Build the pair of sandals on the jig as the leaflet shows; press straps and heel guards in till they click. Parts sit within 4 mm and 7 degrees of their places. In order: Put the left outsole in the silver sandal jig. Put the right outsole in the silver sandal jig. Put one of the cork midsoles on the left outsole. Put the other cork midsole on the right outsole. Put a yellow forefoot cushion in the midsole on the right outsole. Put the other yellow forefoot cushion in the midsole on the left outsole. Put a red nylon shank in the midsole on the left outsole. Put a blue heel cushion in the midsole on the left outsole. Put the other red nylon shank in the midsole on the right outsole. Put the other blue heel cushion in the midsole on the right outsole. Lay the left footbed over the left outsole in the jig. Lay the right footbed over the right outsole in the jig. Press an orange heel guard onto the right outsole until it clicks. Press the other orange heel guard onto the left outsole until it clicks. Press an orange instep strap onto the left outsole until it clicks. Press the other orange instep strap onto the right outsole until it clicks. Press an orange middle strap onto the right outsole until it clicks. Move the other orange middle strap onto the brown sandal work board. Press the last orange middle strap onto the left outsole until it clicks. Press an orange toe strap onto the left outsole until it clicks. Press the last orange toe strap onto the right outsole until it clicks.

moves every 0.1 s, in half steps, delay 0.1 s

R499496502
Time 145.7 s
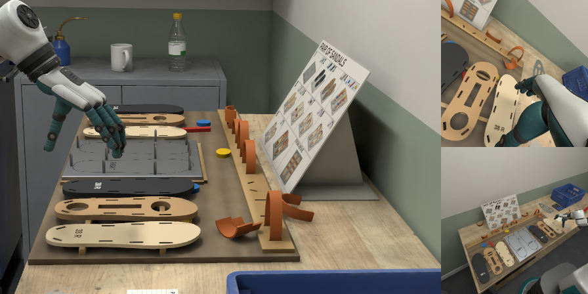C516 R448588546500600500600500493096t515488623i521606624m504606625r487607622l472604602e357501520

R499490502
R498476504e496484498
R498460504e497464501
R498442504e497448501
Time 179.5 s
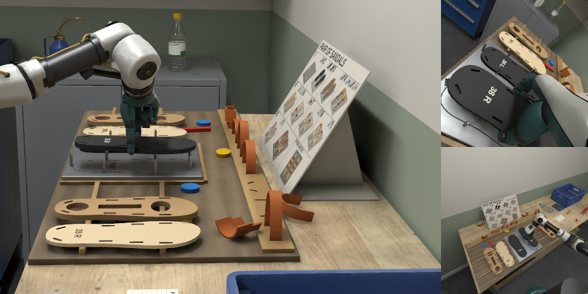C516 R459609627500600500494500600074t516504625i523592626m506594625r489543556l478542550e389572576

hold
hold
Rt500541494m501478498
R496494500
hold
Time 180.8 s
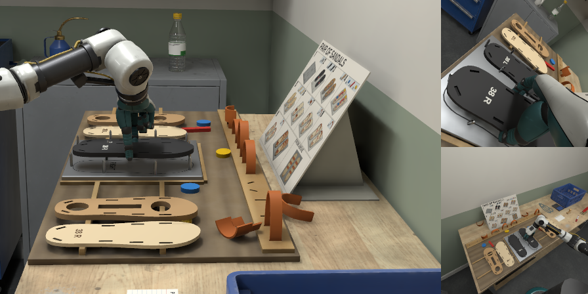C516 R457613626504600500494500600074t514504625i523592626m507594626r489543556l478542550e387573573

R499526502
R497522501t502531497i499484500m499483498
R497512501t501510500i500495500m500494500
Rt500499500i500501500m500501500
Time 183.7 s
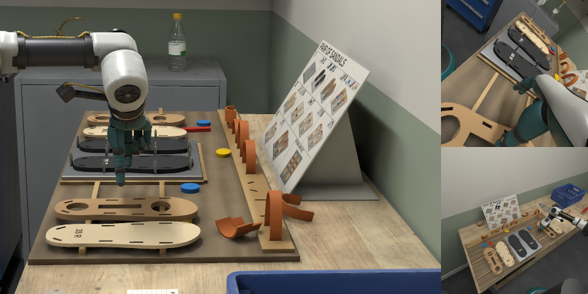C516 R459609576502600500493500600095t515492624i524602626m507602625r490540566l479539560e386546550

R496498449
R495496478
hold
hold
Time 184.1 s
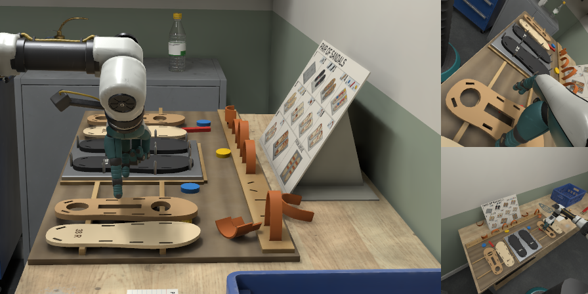C516 R460609563501600501492500600095t515492624i524602626m507602625r490540566l479539560e387546552

hold
hold
hold
R494496504
hold
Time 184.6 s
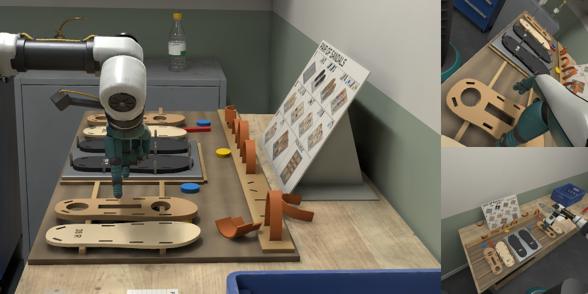C516 R460609563501600500492500600095t515492624i524602626m507602625r490540566l479539560e387546552

hold
R496496503
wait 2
R496516503499500502500
R496538505501502503500
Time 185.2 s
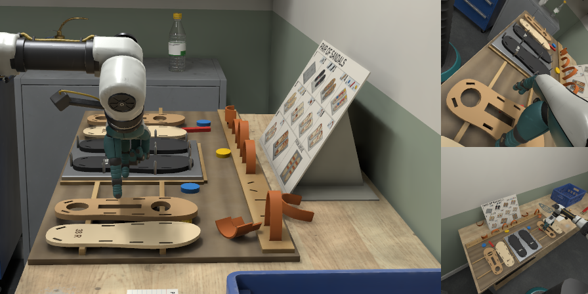C516 R460609564501600500492500600095t515492624i524602626m507602625r490540566l479539560e387546552

R497550507
R496546505
R496536505
R494526504
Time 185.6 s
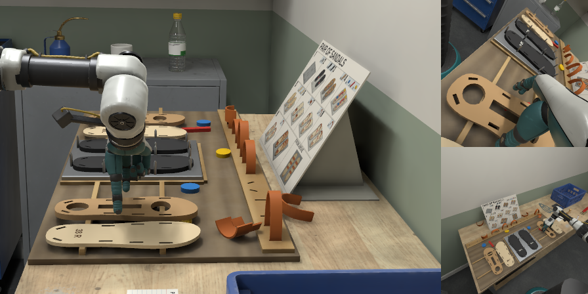C516 R460617564500600501493499600095t515492624i524602626m507602625r490540566l479539560e389552557

R495512502
hold
hold
Rt500507500i500496500m500495500
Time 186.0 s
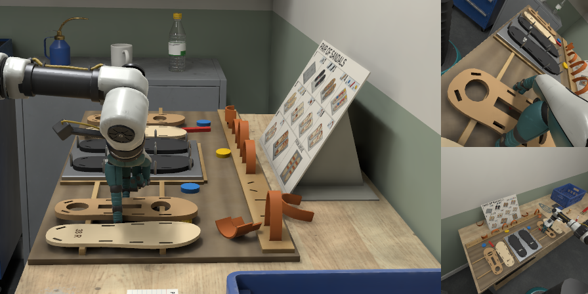C516 R460622564500600501493499600095t515492624i524602626m507602625r490540566l479539560e390555560

Rt500513500i500490500m500489500
Ri500490500m500489500
Rt500504500i500490499m500499500
Rt500507501i500501500m500498500
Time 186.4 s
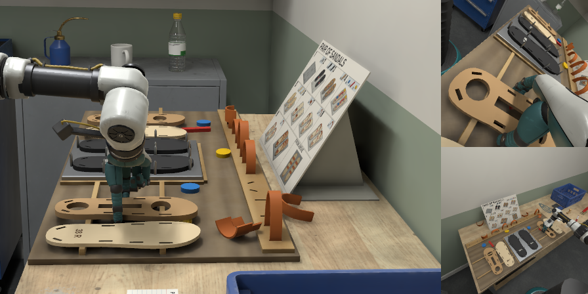C516 R460622564500600500493500600082t515498624i524594626m507596625r490540566l479539560e390555560

Rt500519501i499496501m500492500r500501498l500500498
Rt501531500i499491502m499487499r500500497
Rt501531499i499486502m499484499l501500497
Rt501530498i499485501m500482499r500500497
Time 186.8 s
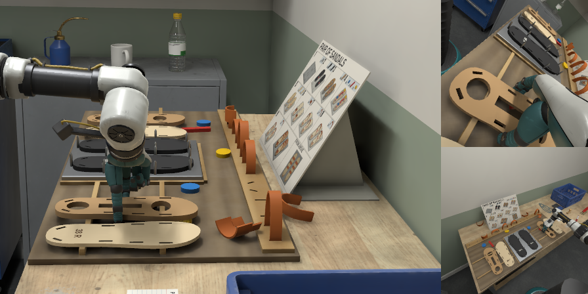C516 R460622564500600500493500600080t515501625i524595626m506597625r490541564l478539558e390555560

Rr500500497l501501498
Rt501530498l501500498
Rr500500497l500500498
hold
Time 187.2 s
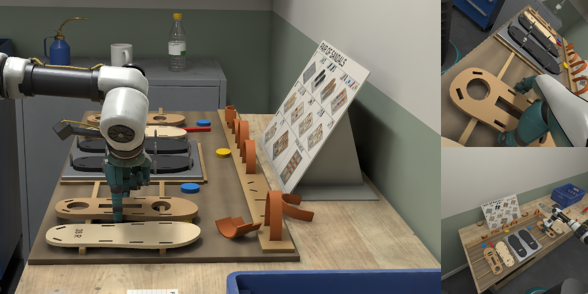C516 R460622564500600500493500600079t516501625i523594626m507596625r490540561l479540555e390555560

Rr500501497l500500498
R496486505
R495470506r500501498l500501498
R495458520
R494456546
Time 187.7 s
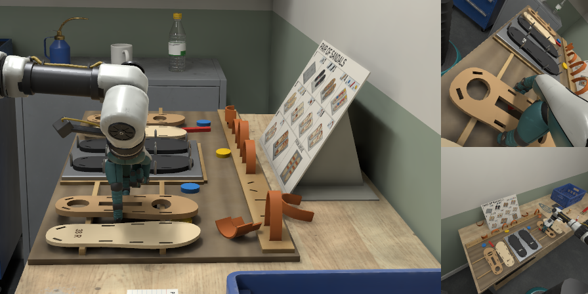C516 R460620564500600500493500600079t516501625i523594626m507596625r490541558l479540553e390554558

R492462576r500501499l500501499
R492466600
R490470613500500500500
R491474616t500531498r500501499
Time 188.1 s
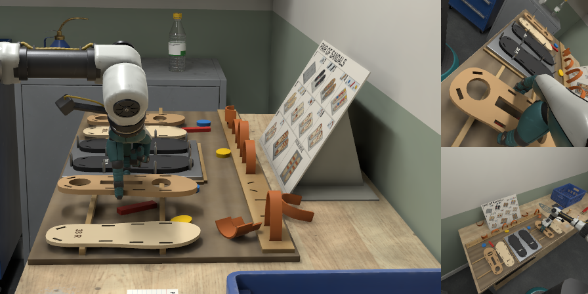C516 R459613576500600500493500600079t516501625i523594626m507596625r490542557l478541551e386550553

R493478616
R493480616
R493482616
R493484616
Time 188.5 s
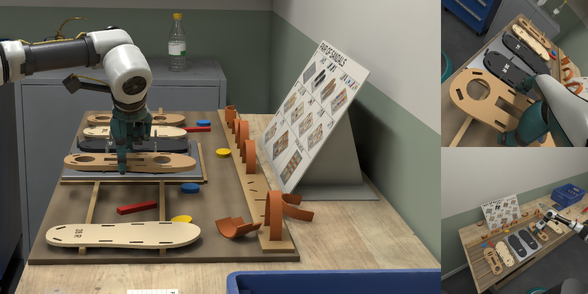C516 R458609598499600500493500600079t515501625i523594626m507596625r490543556l478542551e386555555

R492486618
R493486616
R493488616
R493490616
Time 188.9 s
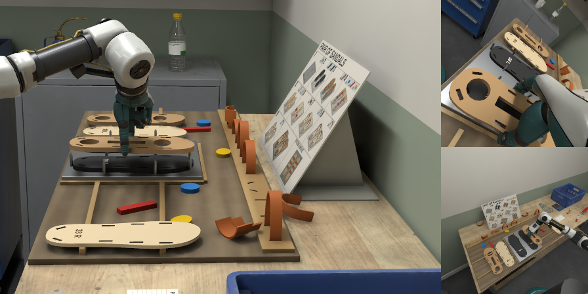C516 R456607620499600500493500600079t515501625i523594626m507596625r490543556l478542551e388567568

R493492616
R493494616
R492496614
R491502607
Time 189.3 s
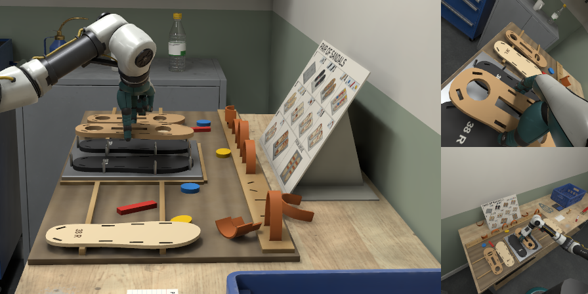C516 R455606643499600500493500600079t515501625i523594626m507596625r490543556l478542551e390578589

R493508588
R494516559
R495516529
hold
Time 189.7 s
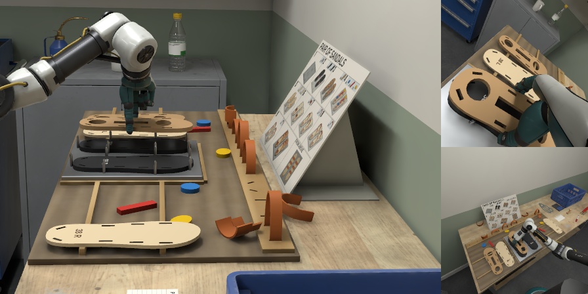C516 R454608660499600500493500600079t515501625i523594626m507596625r490543556l478542551e389582607

R497500501
R497496501t502531498m499483499
hold
hold
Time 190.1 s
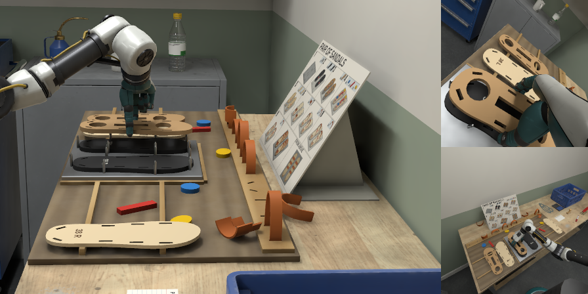C516 R454610661500600500493500600079t515501625i523594626m506596625r490543556l478542551e388583609

hold
R498496499
hold
hold
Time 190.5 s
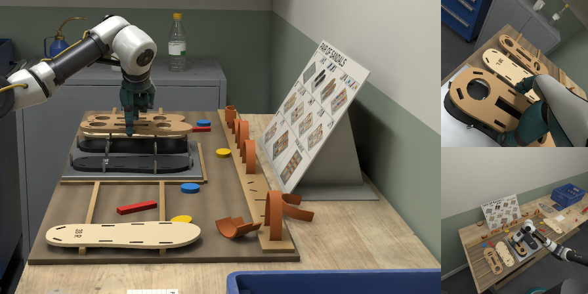C516 R454610661500600500493500600079t515501625i523594626m506596625r490543556l478542551e388583609

R498496499
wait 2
R494510499499498497500
R491522496
R491530496499498497500
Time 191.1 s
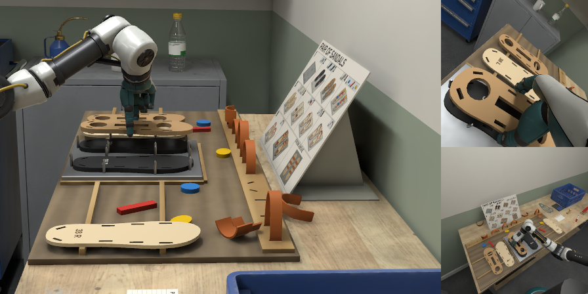C516 R454610661500600500493500600079t515501625i523594626m506596625r490543556l478542551e388583608

R495528497
R497526501
R497524501t500523500i500489501m500487500
R497512501t500508500i500496500m500496500
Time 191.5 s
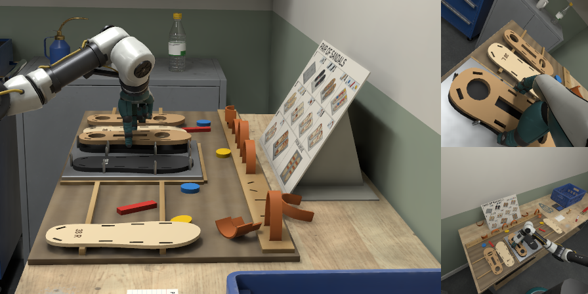C516 R453616660501600500492501600079t515501625i523594626m506596625r490543556l478542551e386585608

Rt500499500i500501500m500501500
Rt500497500i500503500m500503500
Rt500495500i500504501m500505500
Ri500504500
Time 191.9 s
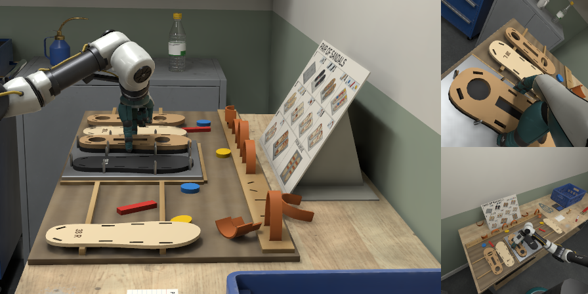C516 R453618660501600500492500600084t515499624i523596626m506598625r490543556l478542551e386585608

Rt500496500i500501500m500501500r500499502l500499501
Rr500497503l500499503
Ri500504499r500498506
Ri500505498l500500503
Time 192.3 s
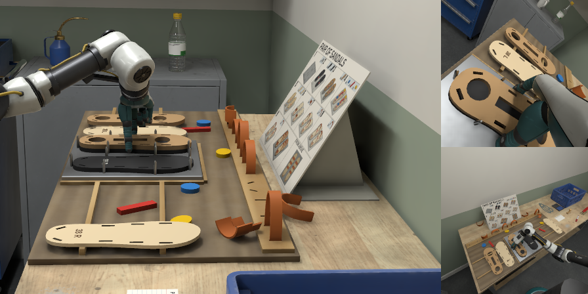C516 R453618660501600500492500600091t515493624i523598627m506601626r490541557l478541552e386585608

Ri501505498
Ri500501499r500500502
Ri500501499r500500502l501500502
Ri500501499
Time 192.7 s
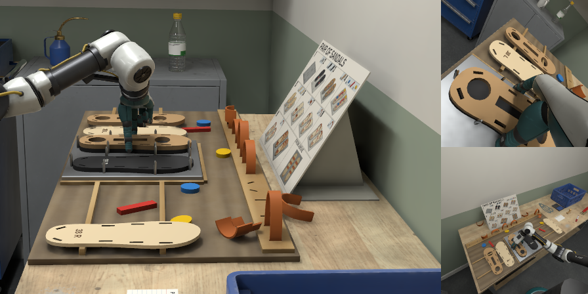C516 R453618660501600500492501600092t515493624i523600626m506601626r490540562l478541555e386585608

Rt500496499i501506498m500504500r500500502
Ri501508497r500500502l500500502
Ri501509497
Ri500505499
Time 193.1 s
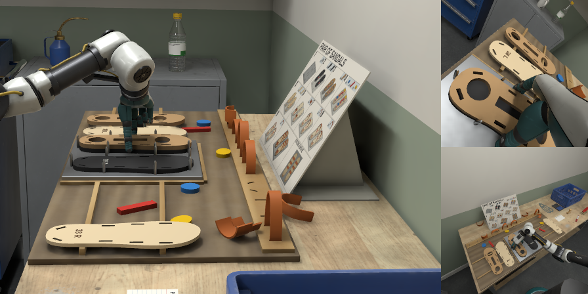C516 R453618660501600499492501600096t515491624i524601626m506604626r490540565l478541557e386585608

Ri500502499r500500501l501499502
hold
Rl500499501
hold
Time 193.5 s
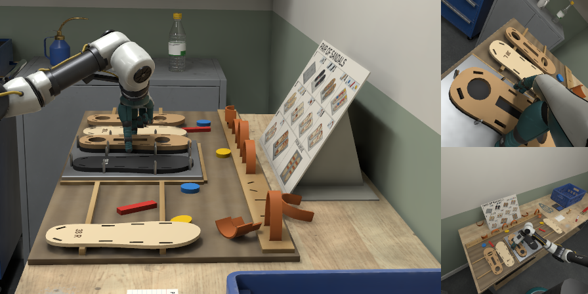C516 R453618660501600499492501600096t515489624i524604625m506604626r490540566l479540560e386585608

hold
R496478503t500502501i500498501m500497500
R497460512
R496452540m500498500
R491460574
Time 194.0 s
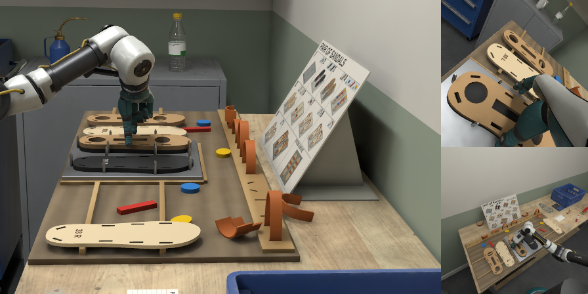C516 R453614661501600500492501600096t515491624i524603625m506602626r490540566l478539560e386585609

R490472604i500499500
R488480618500500500500
R490486624
R488490623500502500500
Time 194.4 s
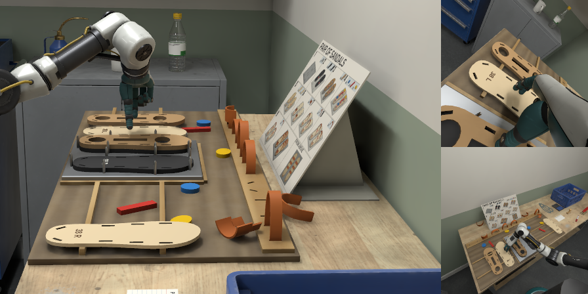C516 R452610681501600500492500600095t515492624i524601625m506602626r490540566l478539560e387583625

R488490623
R487492625
R487494625502500501500
R488496618
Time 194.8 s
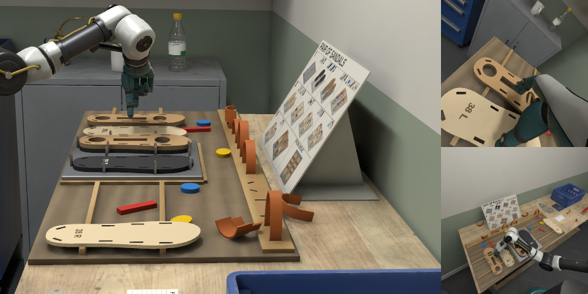C516 R450609704500600499493501600095t515492624i524602625m506602626r490540566l478539560e385576645

R490496599
R491496574
R494496541
hold
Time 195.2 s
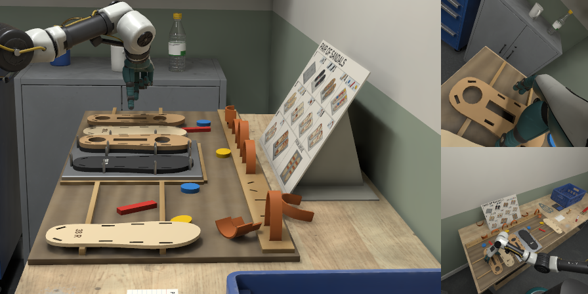C516 R448609722499600500493500600095t515492624i524602625m506602626r490540566l478539560e385565657

hold
R498498499
hold
hold
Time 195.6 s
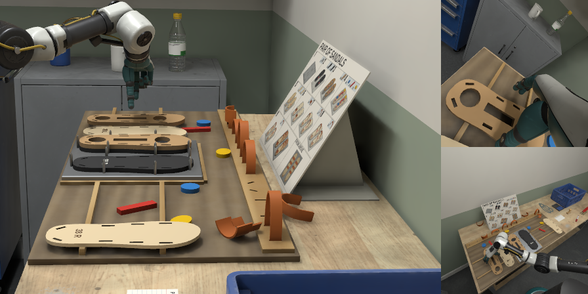C516 R448609723500600500493500600095t515492624i524602625m506602626r490540566l478539560e385564658

R496518500
R496538500499500497500
R494552499
R496548500
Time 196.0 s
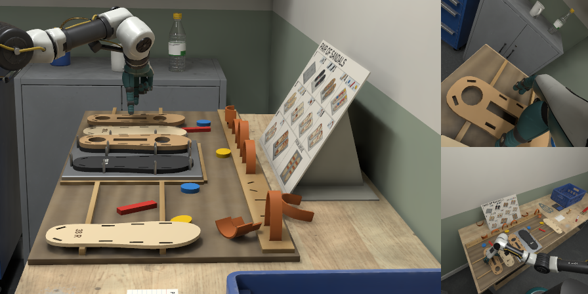C516 R448614723500600500493500600095t515492624i524602625m506602626r490540566l478539560e385565658

R496538500
R497528501
R497512501
hold
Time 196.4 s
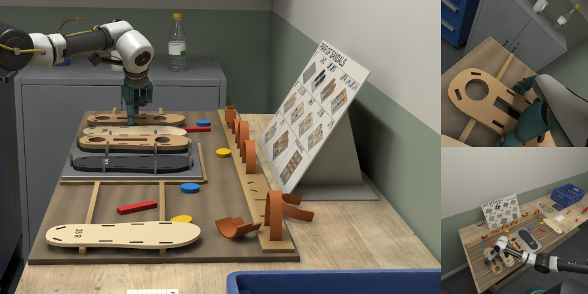C516 R448621723500600500493500600095t515492624i524602625m506602626r490540566l478539560e385565658

hold
Rt500506500i500494500m500495500
Rt500513500i500488500m500489500
Ri500489500m500489500
Rt500505500i500495500m500498500
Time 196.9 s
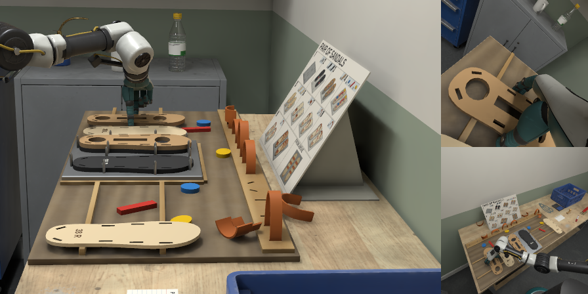C516 R448621723501600500493500600084t515497625i524595626m506597626r490540566l478539560e385565658

Rt500511502i500498501m500497500r500500499l501500499
Rt500522502i499492502m500490500r500500497l501500497
Rt501531500i499487501m500486499
Ri499486501m500485499r500500497
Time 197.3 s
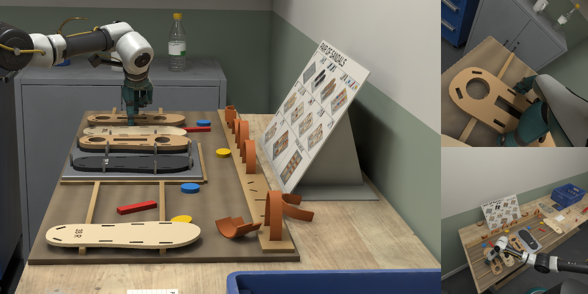C516 R448621723501600500493500600081t515500625i524594626m506596625r490540565l479539559e385565658

Ri499485500m500484499r500500497l501500498
Rl501500498
Rr500500497l500500498
Ri499486501r500500497l500500498
R496488498
R497472496r500501497l500501498
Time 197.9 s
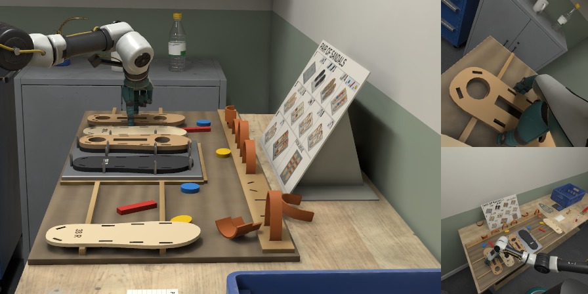C516 R448621723501600500493500600079t515500625i524594626m506596625r491540560l479539554e385565658

R498460481
R499458455
R502464426r499501499l500501499
R504468404
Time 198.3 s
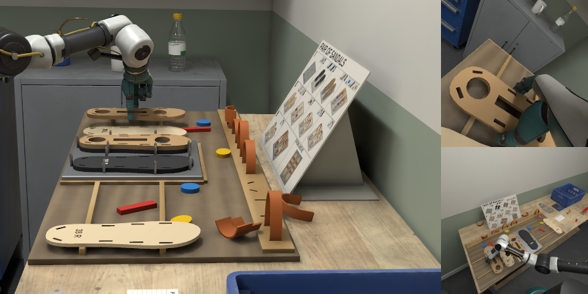C516 R448616719501600500493500600080t515500625i524594626m506596625r491541557l479540552e384568656

R505472392
R503476386499502502500r500502499l500501499
R504480385
R504482385
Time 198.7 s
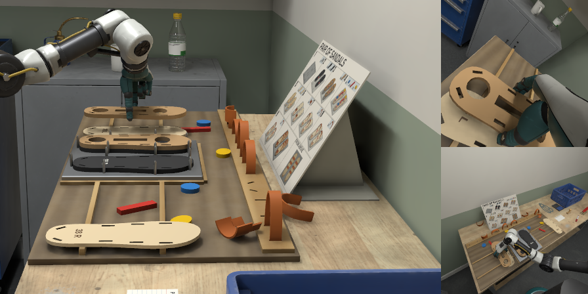C516 R450611700501600500493500600080t515500625i524594626m506596625r490542557l478541552e384578643

R506482385
R506484385
R506484385
R503486386
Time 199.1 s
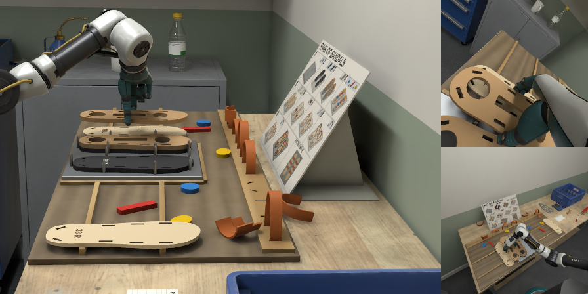C516 R451608678501600500494500600080t515500625i524594626m506596625r490543556l478542551e386583625

R504488385
R504490385
R504492385
R504492385
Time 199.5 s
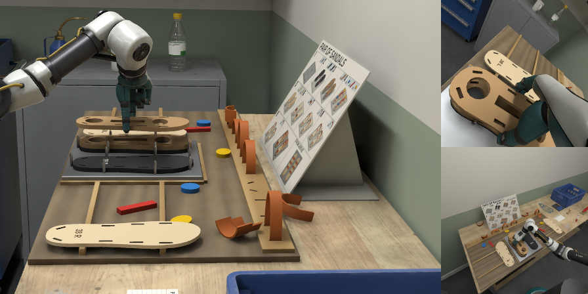C516 R453606656501600500494500600080t515500625i524594626m506596625r490543556l478542551e388583602

R504496389
R505502396
R504510413
R502518441
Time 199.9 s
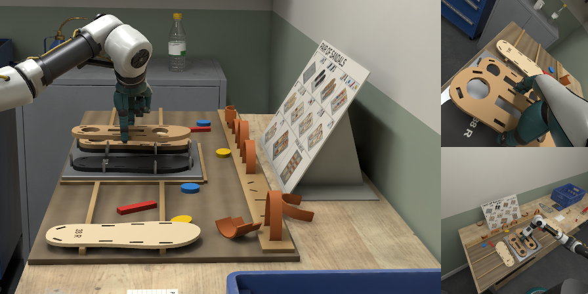C516 R454606634500600500494500600080t515500625i524594626m506596625r490543556l478542551e388575579

R499516471
hold
R498500499
hold
